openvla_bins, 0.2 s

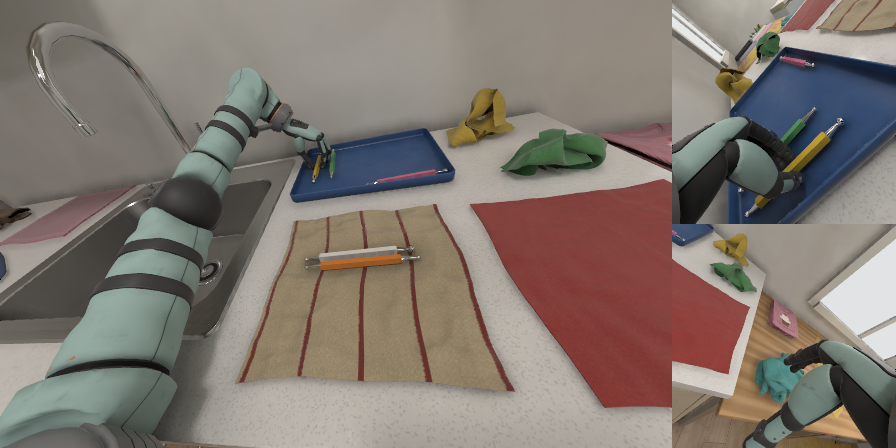R 407 24 -48, 21 75 63, 49 -64 60, 81, tips 13 -10 103, 18 89 104, 3 90 105. L -47 -148 558, 21 75 63, -98 12 18, 10, tips 13 -28 104, 18 -50 105, 4 -51 104. Base. Head 32 20. Camera 1157, -21 -75 -63

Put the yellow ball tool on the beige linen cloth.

128 128 128 128 128 128 255 128 128 128 128 128 128 128 128 128 128 128 128 128 128 128 0 128 128 128 128 128 128 128 129 128 128 128 128 128 128
